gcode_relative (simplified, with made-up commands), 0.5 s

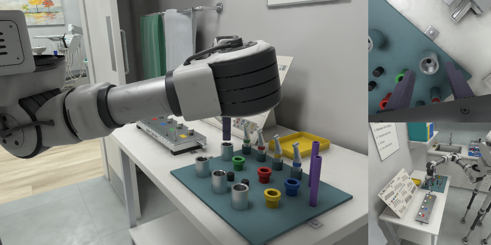R 700 -9 81, -1 0 -100, 70 72 0, 49. Base. Camera 155 -544 370, 57 76 -32, 79 -61 -5

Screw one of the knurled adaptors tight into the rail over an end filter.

G91 G1 X0.1 Y-3.0 Z-10.9 A0.0 B-0.3 C0.0 S48.6
